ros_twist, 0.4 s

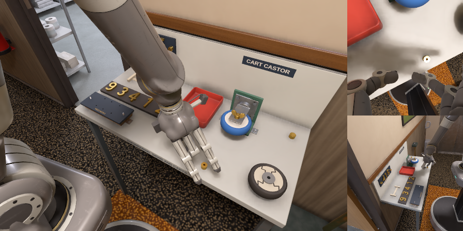R 394 -183 63, 11 -17 -98, -67 -74 5, 27, tips 0 -26 157, 30 124 157, 0 24 160, -30 125 157. Base. Camera 26 -304 597, 64 27 -72, 35 -93 -4

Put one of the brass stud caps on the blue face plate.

twist: {linear: {x: -0.012, y: -0.033, z: -0.009}, angular: {x: -0.21, y: -0.15, z: -0.27}}
gripper: {position: 0.027}
thumb: {thumb_x: 0.000, thumb_y: 0.000, thumb_z: 0.000}
index: {index_x: 0.000, index_y: 0.000, index_z: 0.000}
middle: {middle_x: 0.000, middle_y: 0.000, middle_z: 0.000}
ring: {ring_x: 0.000, ring_y: 0.000, ring_z: 0.000}
cmd_vel: {linear: {x: 0.000, y: 0.000}, angular: {z: 0.000}}
